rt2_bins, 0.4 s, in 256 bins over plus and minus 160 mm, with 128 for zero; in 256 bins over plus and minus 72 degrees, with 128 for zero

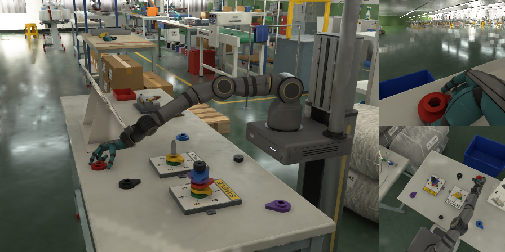R 789 -32 10, 55 49 -68, 66 -75 0, 46, tips 14 -1 105, 13 78 106, 5 36 62. Base. Camera 942 1252 585, -34 -88 -32, -93 36 0

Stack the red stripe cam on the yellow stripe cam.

0 128 128 129 128 128 128 149 128 131 128 128 125 128 129 128 124 128 128 128
